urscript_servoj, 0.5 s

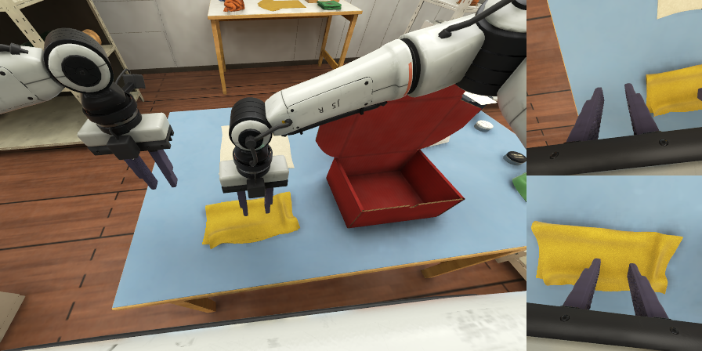R joints 105 12 -113 104 -80 68 -95, 383 -13 50, 0 0 -100, 3 -100 0, 44. L joints 94 47 -89 109 94 -93 64, 434 200 126, 0 0 -100, 4 -100 0, 35. Torso joints 325. Base. Head -6 52. Camera 145 -7 487, 62 -6 -78, -10 -100 0
servoj([1.8259, 0.2164, -1.9719, 1.8168, -1.3963, 1.1873, -1.6602]) # right
rq_move(167) # right
servoj([1.6443, 0.8222, -1.5482, 1.8979, 1.6420, -1.6265, 1.1156]) # left
rq_move(186) # left
set_torso([0.325])
set_base([0.000, 0.000, 0.0000])
set_head([-0.0986, 0.9021])

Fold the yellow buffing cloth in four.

servoj([1.8145, 0.1654, -1.9559, 1.7780, -1.3915, 1.1929, -1.6450]) # right
servoj([1.6461, 0.8338, -1.5455, 1.8873, 1.6418, -1.6321, 1.0937]) # left
set_base([0.000, 0.000, 0.0002])
